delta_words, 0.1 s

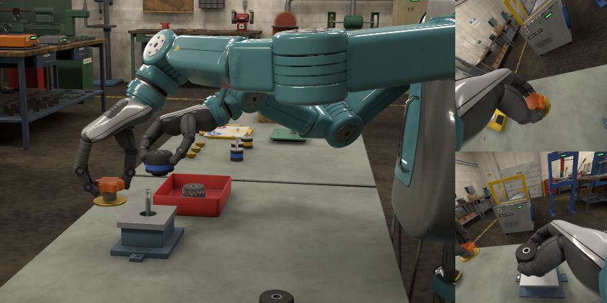R -124 283 1154, -31 61 -73, -92 0 40, 44, tips 15 17 124, 21 76 126, 4 75 125. L -186 280 964, 0 100 0, 88 0 48, 37, tips 16 -20 124, 21 -71 125, 4 -71 126. Base. Camera 459, 0 23 97, 100 -1 0

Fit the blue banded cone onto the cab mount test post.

R left 21 down 12 away 10 cw 2 close 15t501514498i500490499m500494498 L up 1 close 15t501484497i499511498m500505499 B500500500
